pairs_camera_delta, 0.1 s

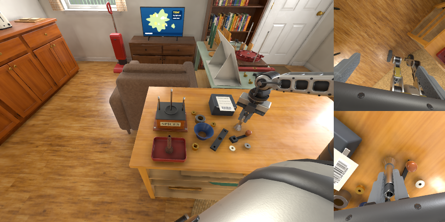R 367 36 615, 0 70 71, 77 46 -45, 15. L -426 -6 176, 0 70 72, 89 -32 31, 110. Base. Head -27 46. Camera 548, 0 -70 -72

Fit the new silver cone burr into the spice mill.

R: position x=-1 y=-33 z=-34 rotation rx=+0.5 ry=-3.8 rz=-3.9 grip=-15 | L: position x=+0 y=+0 z=-1 | base forward=+0 left=+0 turn_left=+0.0
